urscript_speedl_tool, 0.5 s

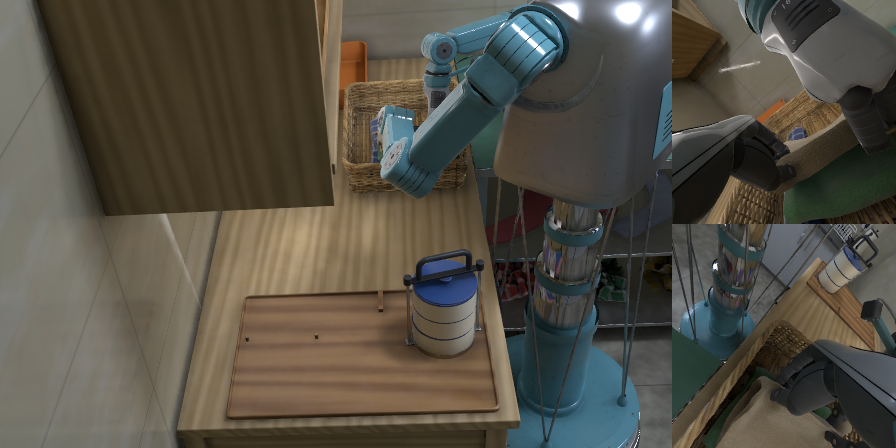R 171 1125 1707, 0 95 32, -15 32 -94, 0, tips 16 40 123, 22 56 125, 5 56 125. L 56 1127 1708, 0 95 32, 19 31 -93, 2, tips 14 -41 123, 21 -58 125, 3 -58 125. Base. Camera 1221, -5 63 78, 100 7 0

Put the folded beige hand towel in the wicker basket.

speedl(in_tool([0.005, 0.030, 0.032, -0.16, 0.03, 0.01]), a=5) # right
rq_move(255) # right
set_thumb([0.000, 0.000, 0.000]) # right
set_index([0.000, 0.000, 0.000]) # right
set_middle([0.000, 0.000, 0.000]) # right
speedl(in_tool([-0.006, 0.029, 0.031, -0.15, -0.04, -0.01]), a=5) # left
rq_move(255) # left
set_thumb([0.000, 0.000, 0.000]) # left
set_index([0.000, 0.000, 0.000]) # left
set_middle([0.000, 0.000, 0.000]) # left
set_base([0.000, 0.000, 0.000])
